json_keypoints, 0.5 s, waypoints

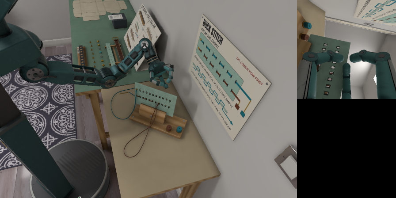R 442 -433 219, -54 -84 -7, -31 11 94, 16, tips 0 -16 136, 15 8 136, -14 8 137. Base. Camera -194 -753 889, 56 37 -74, 59 -81 4
{"arm": {"points": [506.6, -332.1, 228.2, 447.9, -435.0, 202.1, 436.6, -430.9, 236.4], "thumb": [0.0, -16.2, 136.4], "index": [14.6, 8.4, 136.3], "middle": [-14.3, 8.2, 136.9]}, "base": [0.0, 0.0, 0.000]}

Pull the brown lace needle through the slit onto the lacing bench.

{"arm": {"points": [537.9, -342.6, 156.8, 449.5, -407.4, 104.7, 430.7, -394.4, 133.4], "thumb": [0.0, -15.9, 136.7], "index": [15.0, 9.3, 136.8], "middle": [-14.0, 8.0, 136.4]}}
